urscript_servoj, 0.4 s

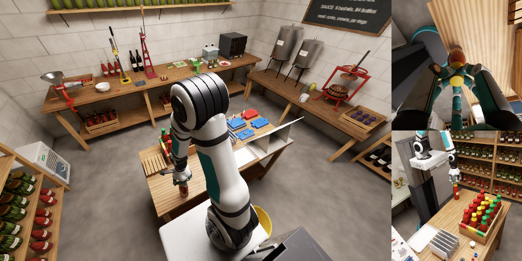R joints -7 23 141 0 16 80, 378 39 209, 0 0 -100, 29 -96 0, 21, tips 0 -18 146, 17 -6 146, 11 15 146, -11 15 146, -18 -5 146. Torso joints 862. Base. Camera 13 149 1010, 61 -33 -72, -47 -88 0
servoj([-0.1198, 0.3986, 2.4668, -0.0034, 0.2798, 1.3951])
rq_move(222)
set_thumb([0.000, -0.018, 0.146])
set_index([0.017, -0.006, 0.146])
set_middle([0.011, 0.015, 0.146])
set_ring([-0.011, 0.015, 0.146])
set_little([-0.018, -0.005, 0.146])
set_torso([0.862])
set_base([0.000, 0.000, 0.0000])

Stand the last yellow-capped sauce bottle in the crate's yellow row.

servoj([-0.1160, 0.3962, 2.4650, -0.0050, 0.2832, 1.3928])
rq_move(246)
set_thumb([0.000, 0.006, 0.130])
set_index([-0.015, 0.005, 0.121])
set_middle([-0.009, -0.013, 0.121])
set_ring([0.010, -0.014, 0.120])
set_little([0.014, 0.004, 0.121])
